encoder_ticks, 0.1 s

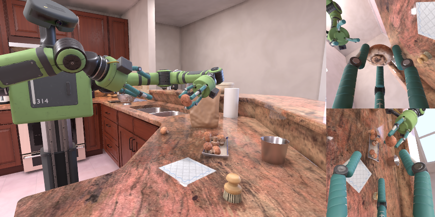R joints 85 8 -73 87 -62 45 -123, 411 235 271, -20 90 -38, -4 38 93, 73. L joints -39 91 40 72 157 -95 1, 407 421 225, 21 -89 -40, -11 38 -92, 47. Torso joints 760. Camera 934 -25 299, -83 53 -15, 54 84 -1
3017,2139,1215,3040,1339,2562,653,73,1609,3088,2499,2863,3838,970,2056,47,760

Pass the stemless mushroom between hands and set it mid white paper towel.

2910,2074,1264,2990,1352,2505,533,73,1635,3004,2515,2957,3900,1016,2096,43,760
